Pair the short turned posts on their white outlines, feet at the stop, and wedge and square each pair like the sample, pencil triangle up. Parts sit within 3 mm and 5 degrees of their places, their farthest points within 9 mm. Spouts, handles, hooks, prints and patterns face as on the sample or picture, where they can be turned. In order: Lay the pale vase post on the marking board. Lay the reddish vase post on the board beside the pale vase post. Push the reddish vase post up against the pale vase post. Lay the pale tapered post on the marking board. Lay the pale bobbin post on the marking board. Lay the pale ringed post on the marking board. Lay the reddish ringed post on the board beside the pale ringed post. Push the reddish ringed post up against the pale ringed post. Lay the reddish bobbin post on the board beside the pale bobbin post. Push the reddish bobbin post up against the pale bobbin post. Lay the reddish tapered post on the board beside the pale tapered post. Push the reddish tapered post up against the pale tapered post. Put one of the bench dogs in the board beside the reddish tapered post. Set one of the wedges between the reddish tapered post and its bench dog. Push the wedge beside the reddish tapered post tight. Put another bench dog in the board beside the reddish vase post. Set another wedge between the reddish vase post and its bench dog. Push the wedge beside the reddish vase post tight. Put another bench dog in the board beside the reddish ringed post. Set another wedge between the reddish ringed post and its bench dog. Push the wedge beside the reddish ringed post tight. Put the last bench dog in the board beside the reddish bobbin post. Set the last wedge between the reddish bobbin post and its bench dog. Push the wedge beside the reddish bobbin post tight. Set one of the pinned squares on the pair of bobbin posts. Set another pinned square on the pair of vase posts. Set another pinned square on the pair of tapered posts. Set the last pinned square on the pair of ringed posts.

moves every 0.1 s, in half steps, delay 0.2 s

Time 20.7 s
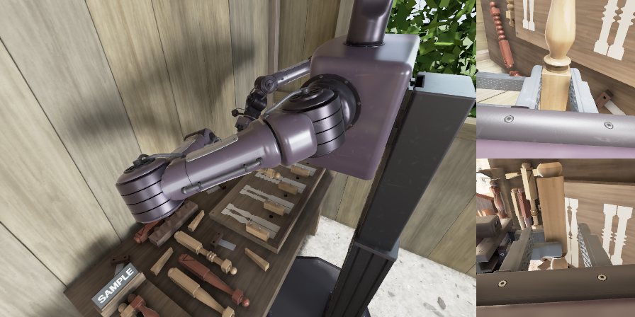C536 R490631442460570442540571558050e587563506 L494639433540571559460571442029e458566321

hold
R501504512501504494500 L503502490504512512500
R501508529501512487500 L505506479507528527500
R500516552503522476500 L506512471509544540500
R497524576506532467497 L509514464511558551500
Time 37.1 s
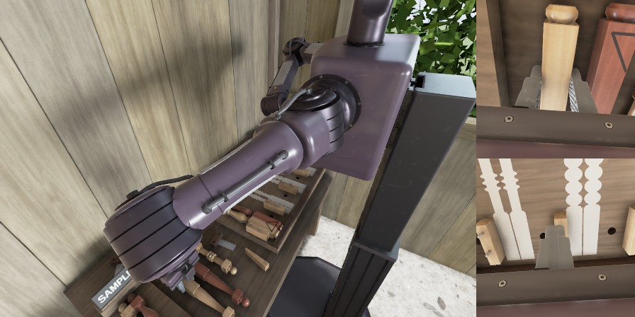C536 R530655437501600501556499583000e555553497 L447683337500600500556500583029e470557293

L501498502
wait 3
R499492498495500503500 L503482500
R492486496489500508500 L504460502502498499500
R484476492482500513500 L511432509502490499500
R478468489475500517540 L518410519503480498500
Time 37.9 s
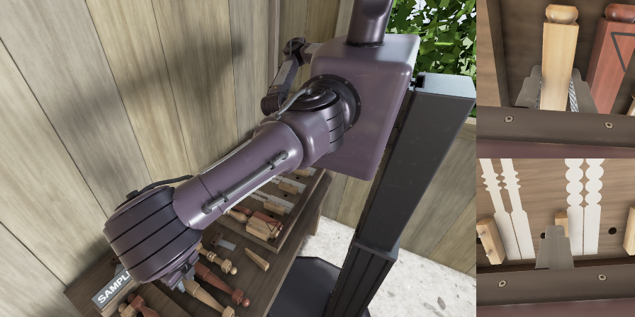C536 R529654436499600498556502583000e558552499 L446681337500600500556500583029e472556291

R473462490471500521540 L531404534507464493500
R472460488469500522540 L545410549509446489500
R470458489469500522540 L554428562510432486500
R470460489469498522540 L558448569511426480500
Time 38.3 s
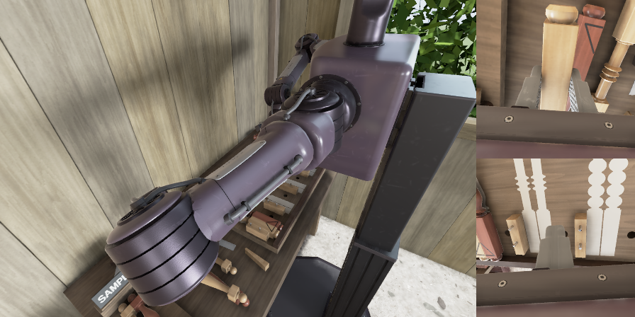C536 R524647434486597479554526580000e576551506 L451662343503600505536494593029e478552283

R469460487469498522539 L561466572511422478500
R471458486471500521500 L562476574508422477500
R475458488469500519500 L563482573506422474500
R476460490471500518500 L561484572505422469500
